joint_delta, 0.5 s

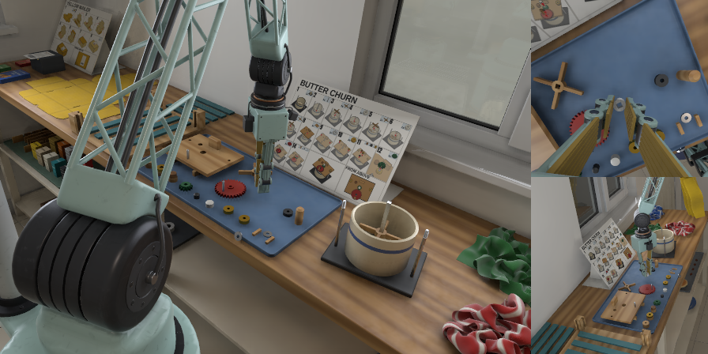R joints -21 38 119 0 22 57, 647 243 62, 1 0 -100, -58 -82 0, 22. Torso joints 167. Base. Camera -148 -395 716, 67 53 -53, 65 -76 7

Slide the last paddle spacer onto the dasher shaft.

R583434515497555391478 B500500500
